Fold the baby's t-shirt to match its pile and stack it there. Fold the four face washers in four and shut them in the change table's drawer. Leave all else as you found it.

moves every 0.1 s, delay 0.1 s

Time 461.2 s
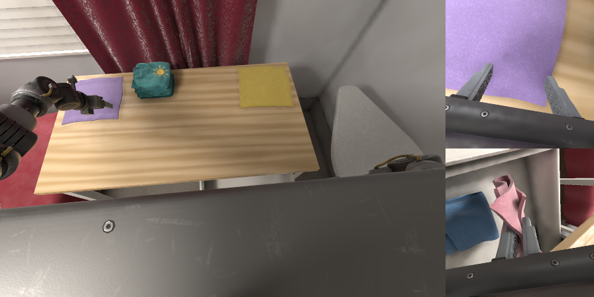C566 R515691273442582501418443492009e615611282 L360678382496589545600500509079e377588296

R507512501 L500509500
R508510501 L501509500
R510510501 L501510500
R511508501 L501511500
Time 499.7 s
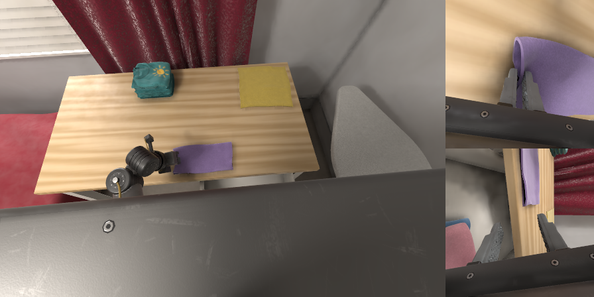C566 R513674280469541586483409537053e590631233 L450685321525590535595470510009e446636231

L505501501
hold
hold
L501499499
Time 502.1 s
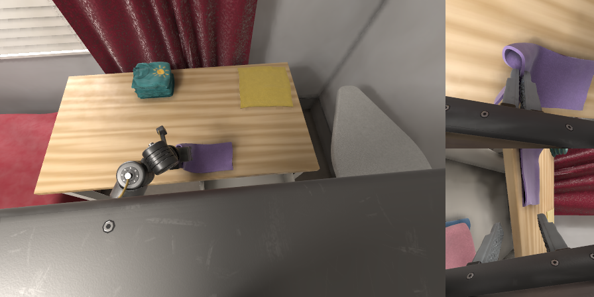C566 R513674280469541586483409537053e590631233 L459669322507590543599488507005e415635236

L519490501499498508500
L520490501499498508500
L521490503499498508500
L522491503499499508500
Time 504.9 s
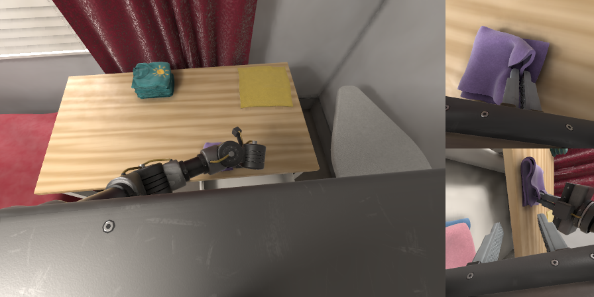C566 R513674280469541586483409537053e590631233 L501680326466586538594531516012e448623280

L504501501501501497508
L504500500501501496500
L504499500501501494515
L505499500500502493500
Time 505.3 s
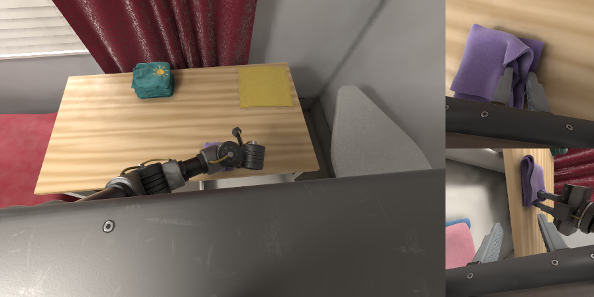C566 R513674280469541586483409537053e590631233 L502681326470587539595526515028e447623281

L505500501500502492509
L505500501500502493500
L505500500501501494509
L506499500501501494500
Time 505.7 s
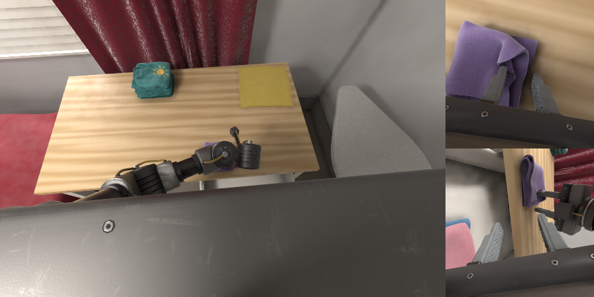C566 R513674280469541586483409537053e590631233 L504680326480589540598517513045e444624280

L506499501501501494508
L505499501500501495500
L504498500500501497500
L503496500
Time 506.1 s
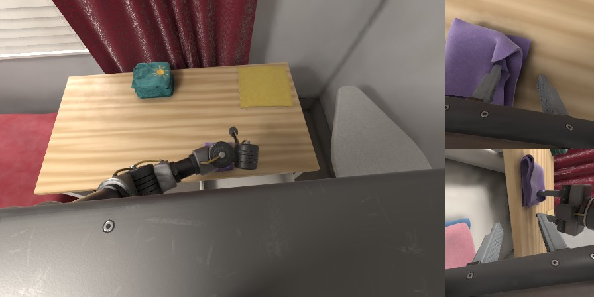C566 R513674280469541586483409537053e590631233 L507680326487590541599509512055e442624280

L502493500
L501490500
L500487500
L499490500
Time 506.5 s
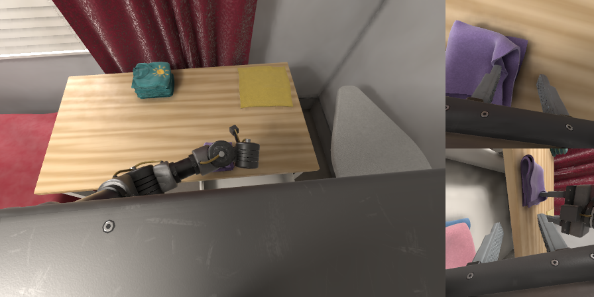C566 R513674280469541586483409537053e590631233 L507677326487590541599509512055e442625279

hold
hold
hold
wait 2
L494497500498501498493
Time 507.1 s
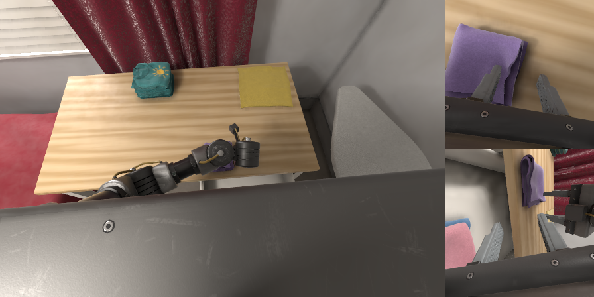C566 R513674280469541586483409537053e590631233 L507675326487590541599509511055e442625279

L487494500497502497486
L483493501496503497500
L483494502496503498492
L483496503496503498500
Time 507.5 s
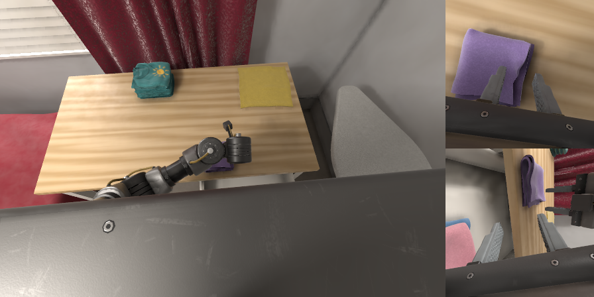C566 R513674280469541586483409537053e590631233 L502673327492592537600505508035e439627274

L483498504497503497494
L482499507496503495500
L480501511496504494493
L479503514496505493500
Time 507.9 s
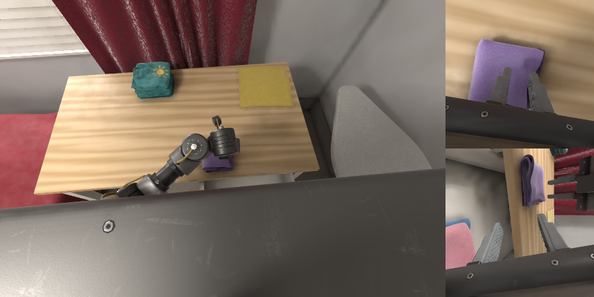C566 R513674280469541586483409537053e590631233 L495672329499595532600500504021e436631267

L479504517497505493493
L482505515496504493500
L487506512496504493500
L492506507
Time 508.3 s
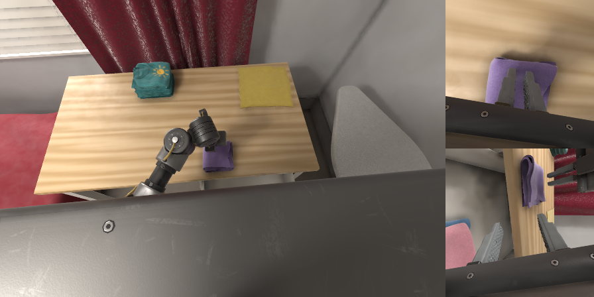C566 R513674280469541586483409537053e590631233 L487674335510596527599490497013e439633260

L496507504
L497507502
L497508502
L498510501
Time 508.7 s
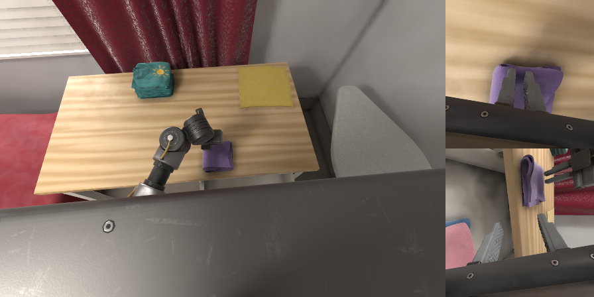C566 R513674280469541586483409537053e590631233 L486677336513596525599488496013e440633260

L499511501
L500511500e489499507
L500512500500500500512
L502508500500500502500
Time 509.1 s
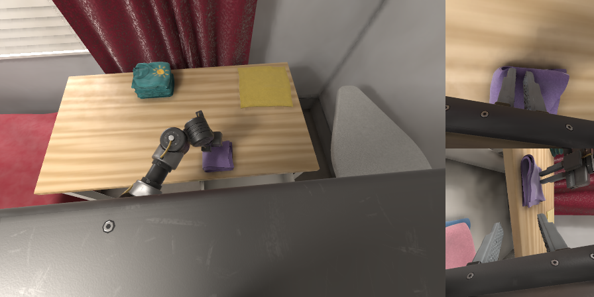C566 R513674280469541586483409537053e590631233 L485681337513596526599488496013e436633262

L506504500500500504522
L507501500500500505500
L507502500500500504512
L507502499500500503500
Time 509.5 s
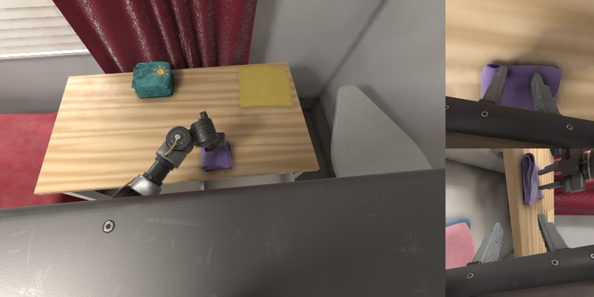C566 R513674280469541586483409537053e590631233 L487682337508596526600493496044e435631265

L507501499500500502513
L508501499500500501500
L507502500500500501513
L508501500
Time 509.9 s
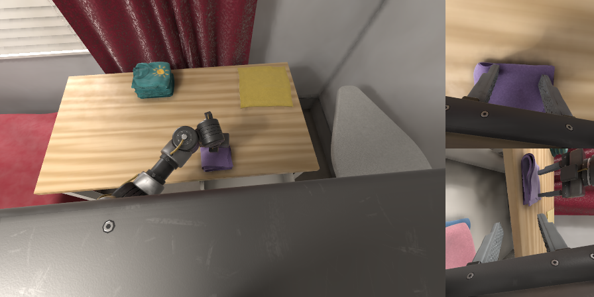C566 R513674280469541586483409537053e590631233 L490682337505596526600496496068e435630268

L508501500500500501512
L509501499
L507501500
L505501500
